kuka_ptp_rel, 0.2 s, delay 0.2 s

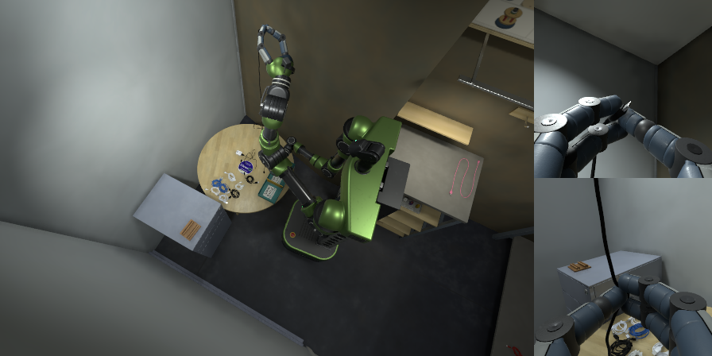R joints 22 -3 84 88 -103 -10, 526 -149 352, 75 66 0, 66 -75 0, 0, tips 0 -5 146, 12 5 147, -12 5 147. L joints -27 99 87 55 -66 70, 511 -116 1394, 64 -50 59, -62 -79 1, 0, tips 0 5 144, 12 -10 146, -12 -1 145. Torso joints 601. Base. Camera 245 548 1984, 13 -34 -93, -93 -38 1

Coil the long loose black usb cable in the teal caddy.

R: PTP_REL {A1 -0.09, A2 0.94, A3 -3.22, A4 -0.49, A5 0.18, A6 -2.32}
